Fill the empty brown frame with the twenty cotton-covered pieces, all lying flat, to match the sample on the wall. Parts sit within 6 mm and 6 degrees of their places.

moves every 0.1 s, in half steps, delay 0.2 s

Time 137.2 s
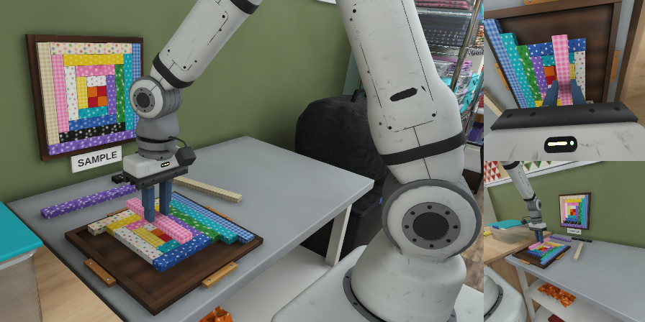C521 R465592398501600501436501424024e525465377

R468520463
R482514479
R492508492
hold
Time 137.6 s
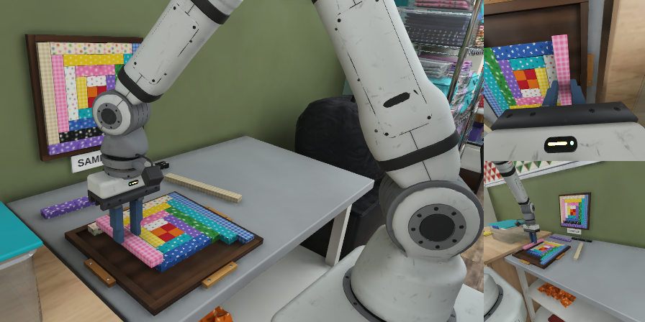C521 R458596389501600501436501423024e518468374

hold
hold
R500512500
R500522500500498500500
R501526502
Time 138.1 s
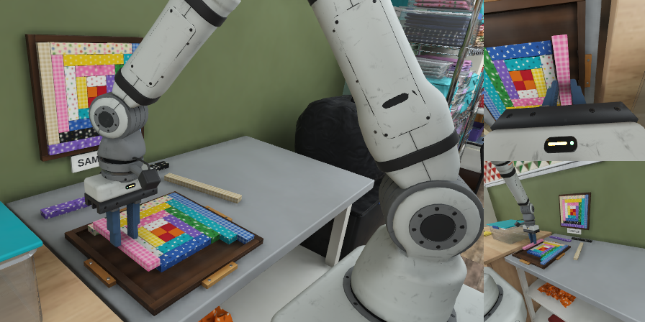C521 R457597389501600501436501423024e517469374

R501520506
R500512510
R499504514
hold
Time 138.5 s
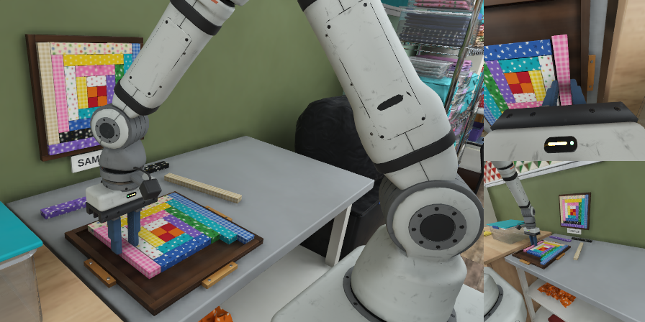C521 R457602390501600500437501423024e514471375

hold
hold
R499500504501500502510
R499500504500500502509
R500500502500500500500
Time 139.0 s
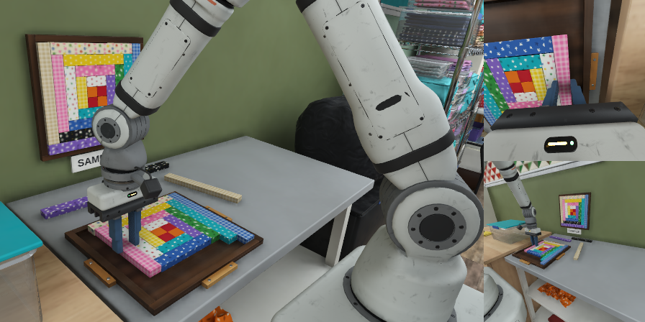C521 R457602391501600500437501423024e514471376

hold
hold
R500498500
hold
